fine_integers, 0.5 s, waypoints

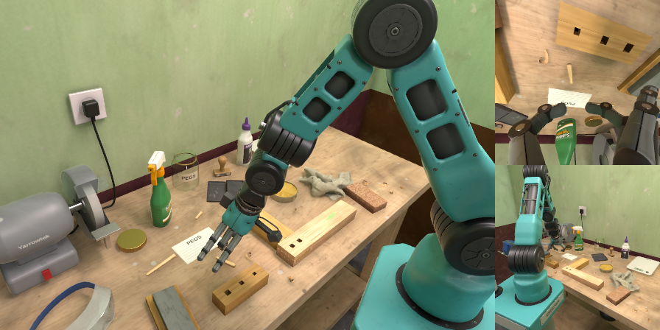R 444 130 907, 32 5 -95, -6 100 3, 23, tips 0 -22 108, 19 85 110, 0 16 109, -19 85 110. Camera 148 597 1466, 41 -73 -54, -85 -52 7
44426,12958,90668,-812,28151,604,2282,0,-2152,10845,1935,8463,10996,0,1610,10930,-1935,8463,10996

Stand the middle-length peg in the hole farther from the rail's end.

45598,11967,85223,-811,28046,558,1834,0,-1730,10796,1935,8573,10872,0,1646,10917,-1935,8573,10872
